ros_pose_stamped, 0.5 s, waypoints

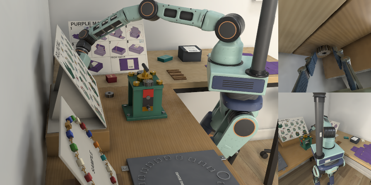R 733 68 27, 15 69 -70, -98 21 0, 51. Base. Camera 193 1386 633, 14 -90 -41, -99 -16 3
pose: {position: {x: 0.7328, y: 0.0684, z: 0.0273}, orientation: {x: -0.579, y: 0.719, z: 0.242, w: 0.299}}
gripper: {position: 0.0506}
base: {forward: 0.0000, left: 0.0000, turn_left: 0.000}

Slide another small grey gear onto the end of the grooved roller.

pose: {position: {x: 0.7327, y: 0.0685, z: 0.0249}, orientation: {x: -0.579, y: 0.719, z: 0.241, w: 0.299}}
gripper: {position: 0.0116}
